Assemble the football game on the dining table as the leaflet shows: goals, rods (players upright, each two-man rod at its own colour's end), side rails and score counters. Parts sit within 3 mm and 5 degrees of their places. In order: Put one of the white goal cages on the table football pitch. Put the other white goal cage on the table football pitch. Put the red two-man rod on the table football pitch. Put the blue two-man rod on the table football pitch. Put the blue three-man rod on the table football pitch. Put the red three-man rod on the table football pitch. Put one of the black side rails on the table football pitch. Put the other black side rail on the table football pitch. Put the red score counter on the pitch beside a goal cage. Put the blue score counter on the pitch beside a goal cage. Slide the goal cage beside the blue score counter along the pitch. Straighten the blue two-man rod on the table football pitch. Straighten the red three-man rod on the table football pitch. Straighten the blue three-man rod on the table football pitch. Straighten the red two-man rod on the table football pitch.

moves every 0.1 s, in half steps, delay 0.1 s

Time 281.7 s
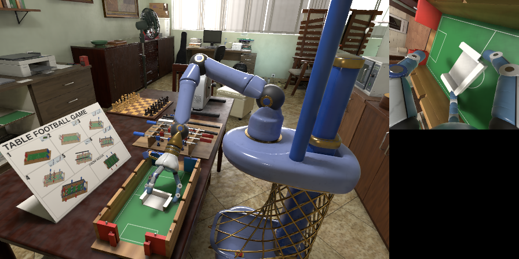C527 R470644400472562427522578558121t500431647i560534647m440533647e507548501

R502502504480500508500
R501502502487500505500
hold
Ri500501500m501503499
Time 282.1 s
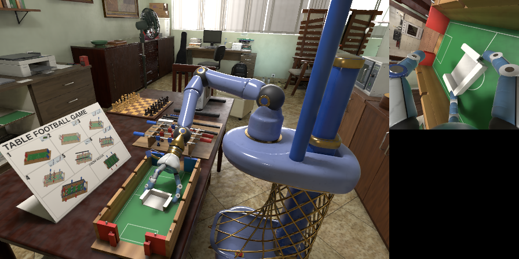C527 R471644400469551420518586547121t500431647i559534647m440534647e512566515

hold
Rt500501500m502502500
R501504502498500501500t500507500i495497500m506498500
R503502505496498502500t500511500i491495500m507497501
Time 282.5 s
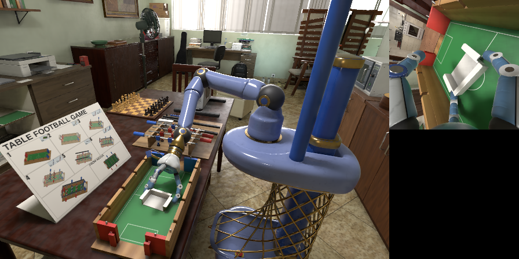C527 R471644400469550420518586547121t500432647i559534647m440534646e512567515

hold
R501500502t500499500i496498500m505497500
Rt500497500i498499500
Rt500499500m503498500
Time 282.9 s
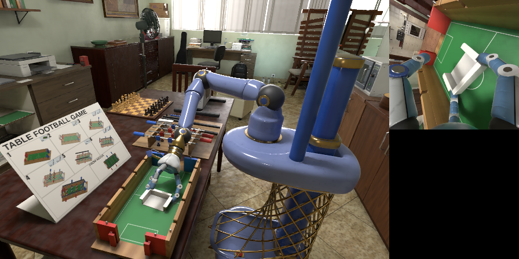C527 R471644401469549419517587546105t500439647i552530647m447531647e513569517

Rt500503500i500501500m499500500
R500498500t500502500i497499500m503498500
R500478500504500498500t500505500i492496500m509495500
R502456499511500495500t500509500i486492500m515492500
R503460496529498487500t500511500i483490499m518491499
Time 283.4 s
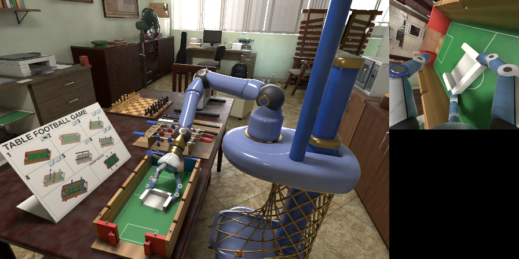C527 R471641401469551420518586547099t500443647i551528647m449528646e512561515

R500480496549496482500t500498500i499502500m501502500
R496490493560498481500m500504500
R495490494563498479500i500505500m500505500
R495488494563498479500i498503500m502503500e542384283
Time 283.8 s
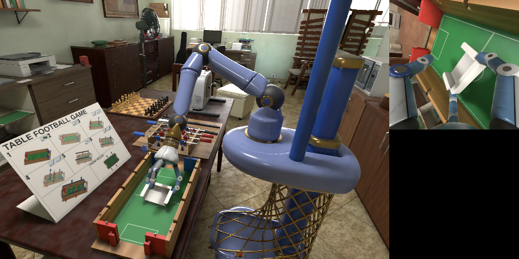C527 R471638401478575437525567570099t500445647i551528647m448528646e510532491

R494488492566498480500t500499500e547430298
R494490492566498480500m503501500
R494492492566498480500i497500500
R495494494568498479500i497499500m503499501
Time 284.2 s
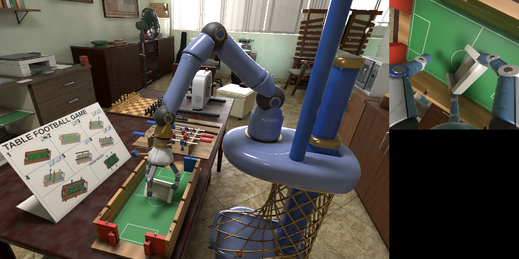C527 R471637401494598481531520593102t500442647i552531647m449531646e519517445

R495498494566498480500
R497500495555498485500m504498501
R498502496544498489500i496498500m504498500
R500502500529500492500m504498500
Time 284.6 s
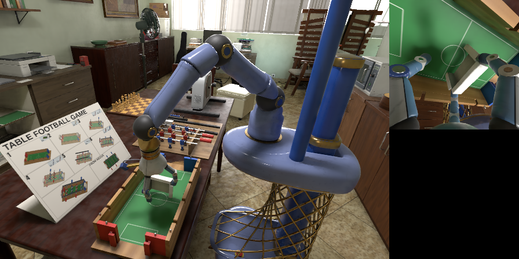C527 R470637401507598518530481594102t500442647i551530647m449531647e518525429

R500502500518500495500m505498500
R500500500510498497500
Ri495499500
Rm505498500
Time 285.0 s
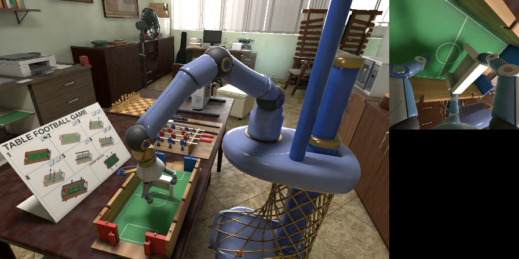C527 R470636401511594532528466590101t500442647i551529646m449529647e518532422

hold
Ri495499500m505499499
Ri494499500
Rm506499500
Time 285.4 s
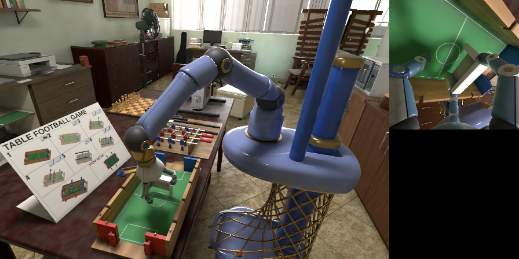C527 R470637401511594533528465590100t500442647i551529646m449528646e518533422

R501506502495500503500
R501512502488498504500
R501514502484498504500m506500500
R501516502483498502500
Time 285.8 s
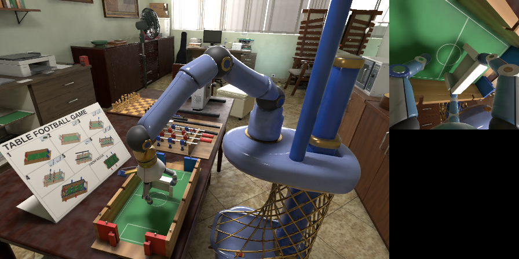C527 R470638401509595529528469591100t500442647i551529646m449528646e518531423

R500512500486498503500i493498501
R501508502490498503500m507499501
R503506501
R500506500i493499500
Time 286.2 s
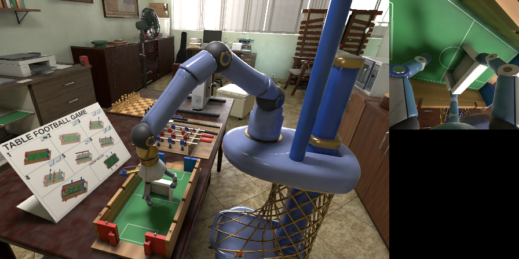C527 R470641401507598520527479594100t500442647i551529647m449529646e517529427

R498506496508500498500
R498508492515500494500m508499500
R496510488521500494500
R497510490521500494500i493499500
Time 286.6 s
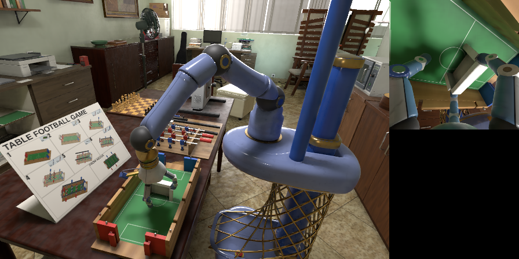C527 R470642400509596526526472592100t500442647i551529647m449529647e516534422

R498508492513500495500
Rm508499500
hold
Ri492498501
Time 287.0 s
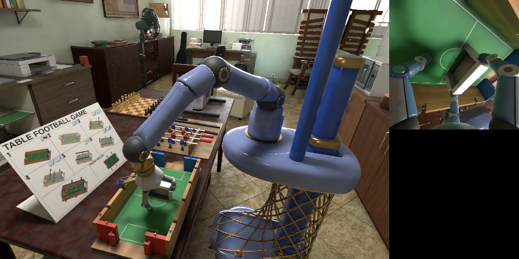C527 R470643399512593534525464590101t500442647i551530646m449530646e516539420

Rt500497500i494499501m506499501
Rt500491499i500502501m500502501
Ri502503501m498503501
R501500502t500494500i503503501m497503501
Ri503502501m497502501
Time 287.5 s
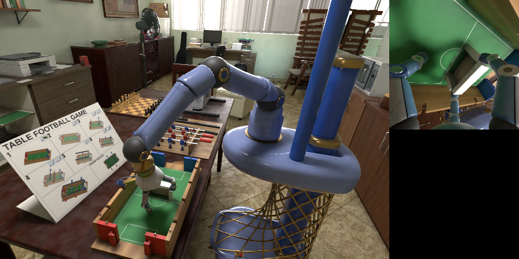C527 R470643399512593534525464590110t500434646i553533647m448532647e516539419

Ri504501499m496501499
Ri503500499m496500499
hold
hold
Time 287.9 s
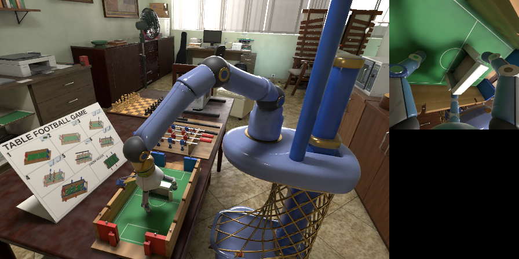C527 R470643399512593534525464590117t500433647i557534647m443534647e516539420

hold
R500496500
R498476496
R496454493
R497446490
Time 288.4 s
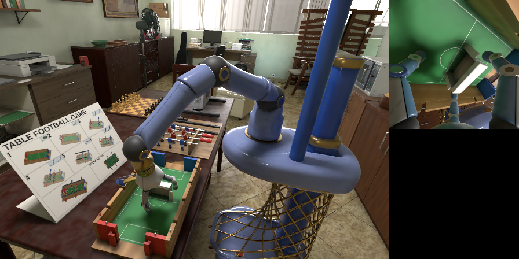C527 R470641399512593534525464590118t500433647i558534647m442533647e516538420

R498450492e505482509
R497464495
R498478496
R501490497
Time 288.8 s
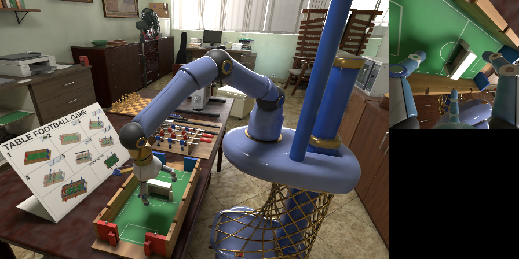C527 R469631397511593534525464590118t500433647i558534647m442533647e518534421

R499494498
hold
hold
hold
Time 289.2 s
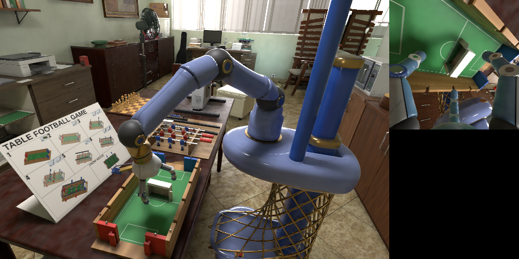C527 R469630397512593534525464590118t500433647i558534647m442533647e518533421

R504488512490500503500t500507500i496497500m504498500
R507478523480502508500t500513500i491495500m509495500
R512482541463502512500t500512500i490494500m510494500
R516492548454502515500i490494500m510494500
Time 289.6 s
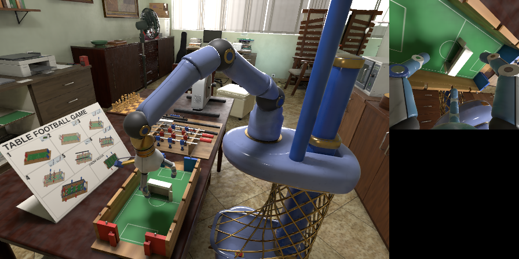C527 R470627401507598520527479594099t500444647i550529647m450529647e521522430

R515498546458502515500t500503500i490494500m510494500
R511500535468502512500t500503500i490494500m510494500
R506506520480502506500t500505500i490494500m510494500
R502510508t500508500i490494500m510494500
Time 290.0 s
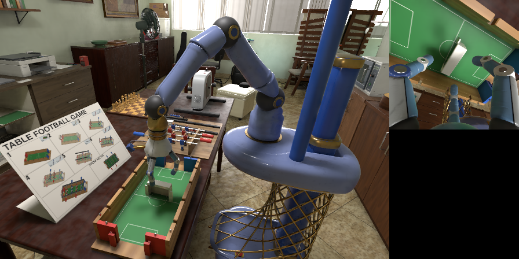C527 R472627407499600497529503596080t500448647i540523647m460523647e525512442

R501508502497500499500t500510500i496497500m504497500
R500506500t500512500i495497500m505497500
Rt500501500
R500500500t500504499i490495498m509495498
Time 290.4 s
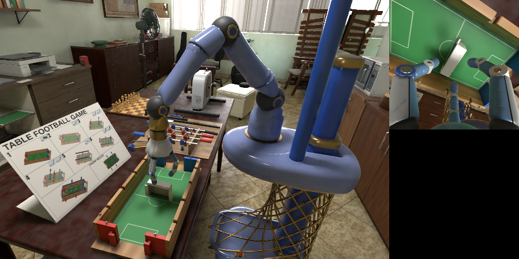C527 R472629408499600495530505595060t500460647i532518647m467519647e524512444

Rt500505500i499499500m502499500
Rt500505499i497498499m504498499
R500502500t500501501i503502501m498502501
R502516499t500501500
